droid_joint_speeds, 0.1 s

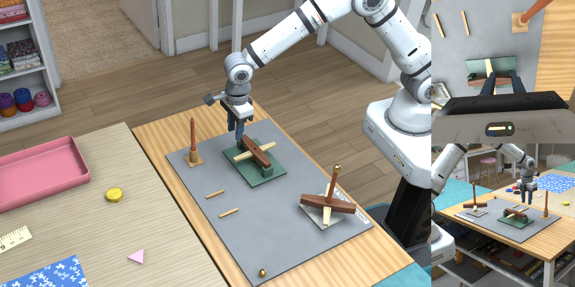R joints 8 36 90 0 54 -18, 644 -85 1033, 1 0 -100, 16 -99 0, 34. Torso joints 572. Base. Camera 1058 889 1953, -25 -69 -68, -94 34 0

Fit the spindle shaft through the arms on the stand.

[0.11, 0.23, -0.83, 0.00, 0.60, -0.11, 0.69, 0.000, 0.000, 0.000, 0.00]
